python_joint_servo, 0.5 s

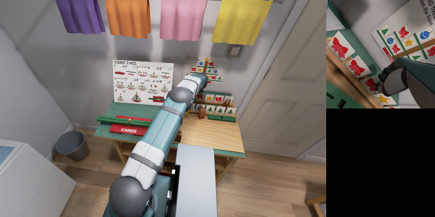R joints 107 71 46 24 -22, -168 -752 929, -24 0 -97, 1 -100 0, 0, tips 15 40 124, 20 51 125, 4 52 125. Torso joints 699. Base. Head -80 47. Camera -47 93 1650, 12 -67 -73, -98 -17 0
arm.servo_j([1.866, 1.231, 0.803, 0.424, -0.387])
arm.gripper.move(0.000)
arm.move_thumb(0.015, 0.040, 0.124)
arm.move_index(0.020, 0.051, 0.125)
arm.move_middle(0.004, 0.052, 0.125)
torso.move(0.699)
base.move(0.000, 0.000, 0.000)
head.move(-1.396, 0.821)

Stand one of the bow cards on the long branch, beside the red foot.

arm.servo_j([1.850, 0.832, 1.401, 0.191, -0.370])
arm.move_thumb(0.017, 0.055, 0.118)
arm.move_index(0.020, 0.043, 0.122)
arm.move_middle(0.004, 0.048, 0.123)
